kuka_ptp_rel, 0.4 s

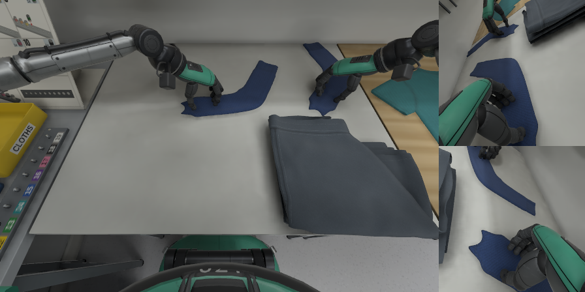R joints 52 56 -31 81 89 -72 -46, 575 -340 816, -1 -1 -100, 61 80 -1, 36, tips 15 21 124, 21 72 125, 4 72 125, -12 73 122, -28 75 109. L joints 91 41 -89 94 95 -50 -23, 540 44 816, 0 1 -100, -33 95 1, 50, tips 15 -14 125, 20 -79 126, 4 -79 125, -13 -80 122, -28 -82 110. Torso joints 182. Base. Head 0 48. Camera 161 0 1210, 51 0 -86, 0 -100 0

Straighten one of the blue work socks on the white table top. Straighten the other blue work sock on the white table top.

R: PTP_REL {A1 -1.81, A2 0.48, A3 -0.71, A4 6.26, A5 -4.25, A6 3.78, A7 10.53}
R: GRIP(37.1)
R: SET_middle({middle_x 1.3, middle_y 1.0, middle_z 1.1})
L: PTP_REL {A1 -2.51, A2 6.05, A3 3.34, A4 0.78, A5 7.32, A6 -5.14, A7 -15.17}
L: GRIP(49.3)
L: SET_index({index_x 0.2, index_y -0.1, index_z -1.0})
